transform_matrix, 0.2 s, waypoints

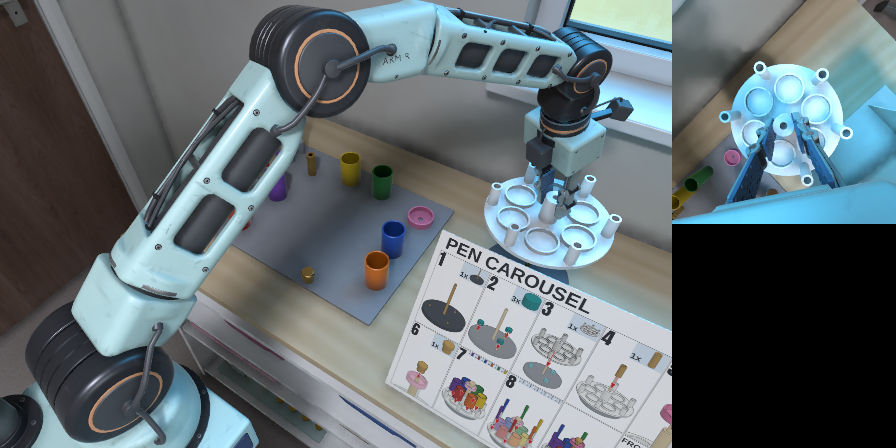R 664 -287 230, 22 -14 -96, -49 -87 1, 29. Base. Camera -7 -331 822, 53 40 -74, 57 -82 -4
matrix: 0.845 -0.486 0.224 0.664 -0.467 -0.874 -0.137 -0.287 0.262 0.011 -0.965 0.230; gripper: 0.029
base: 0.000 0.000 0.000

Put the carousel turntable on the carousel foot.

matrix: 0.849 -0.476 0.229 0.663 -0.458 -0.880 -0.128 -0.287 0.262 0.004 -0.965 0.220; gripper: 0.024
base: 0.001 0.000 0.001
